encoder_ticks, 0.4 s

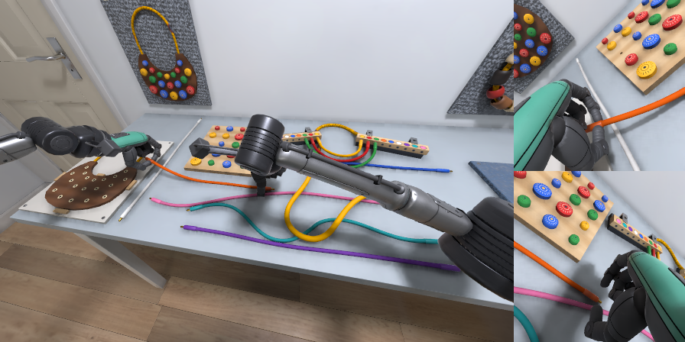R joints 84 13 -71 105 33 -102 75, 521 70 38, 0 0 -100, 100 1 0, 15, tips 17 26 106, 17 69 107, 7 43 74, -10 40 66, -21 39 59. L joints 48 93 -38 110 80 -37 14, 561 403 38, 15 -2 -99, -97 17 -16, 0, tips 16 -38 105, 20 -56 107, 7 -45 63, -10 -43 56, -22 -42 51. Torso joints 125. Base. Head 10 27. Camera 217 16 379, 70 16 -69, 17 -98 -5
3001,2192,1240,3245,2421,893,2901,15,17,26,106,17,69,107,7,43,74,-10,40,66,-21,39,59,2592,3108,1618,3301,2957,1621,2205,0,16,-38,105,20,-56,107,7,-45,63,-10,-43,56,-22,-42,51,125,0,0,2048,2164,2357

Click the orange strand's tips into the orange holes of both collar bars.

3034,2173,1223,3224,2482,882,2932,42,15,6,121,15,88,122,7,43,75,-10,40,65,-21,39,60,2593,3109,1619,3301,2958,1621,2204,0,19,-50,98,21,-44,100,7,-45,63,-10,-43,56,-22,-42,50,124,0,0,2048,2165,2357
